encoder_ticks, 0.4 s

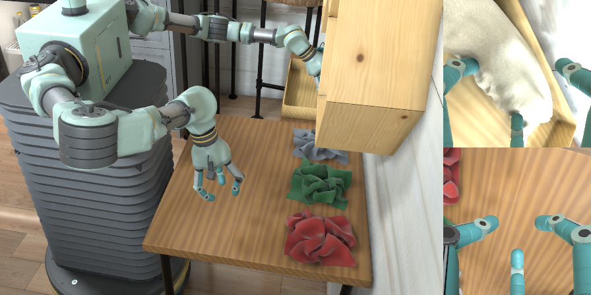R joints 109 51 -117 125 -126 82 67, 462 -239 110, 25 0 -97, -93 26 -25, 50, tips 0 -33 146, 29 16 146, -28 17 147. L joints 59 43 -51 57 -137 52 -6, 745 449 47, 72 0 -69, 69 0 72, 100, tips 0 58 147, 50 -29 146, -50 -29 147. Torso joints 265. Base. Camera 618 -999 846, -16 77 -62, 98 20 0
3285,2625,722,3472,617,2984,2815,50,0,-33,146,29,16,146,-28,17,147,2721,2543,1467,2700,491,2645,1984,100,0,58,147,50,-29,146,-50,-29,147,265,0,0,2048

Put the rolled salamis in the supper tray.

3277,2602,729,3444,625,2980,2812,50,0,-34,146,28,16,146,-29,17,147,2720,2563,1460,2741,479,2674,2004,93,0,53,147,44,-25,147,-45,-26,147,265,0,0,2048
